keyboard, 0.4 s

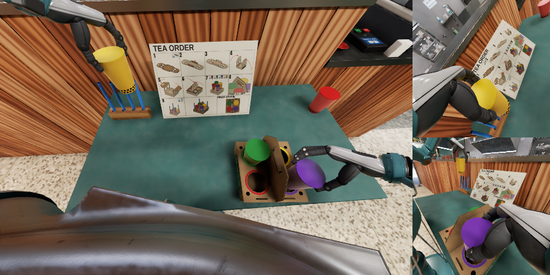R 286 384 108, -57 78 -25, -47 -6 88, 70, tips 15 6 124, 21 91 125, 4 90 125. L -259 212 374, 0 100 -1, -41 -1 -91, 69, tips 15 -6 124, 22 -90 125, 4 -90 126. Base. Camera 533, 0 86 51, 100 0 0

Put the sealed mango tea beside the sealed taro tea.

R> a7 f27 l4 x15 L> x15
